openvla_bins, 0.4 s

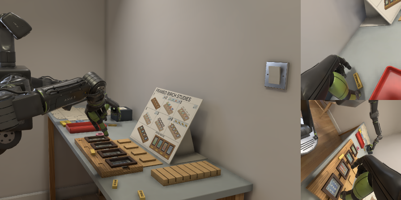R -182 111 1123, 34 87 37, -51 -16 84, 47, tips 15 4 125, 15 90 126, 6 43 74, -10 41 66, -21 39 60. L -229 114 1834, -1 99 15, -100 -1 1, 43, tips 15 -7 124, 15 -86 125, 6 -43 74, -10 -40 66, -21 -39 59. Base. Camera 461, 3 -99 -16

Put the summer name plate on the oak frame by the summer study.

128 128 128 128 128 128 125 128 128 128 128 128 128 128 128 128 128 128 128 128 128 128 128 130 128 128 128 128 113 128 128 128 128 128 128 128 128 128 128 128 128 128 128 128 128 128 128
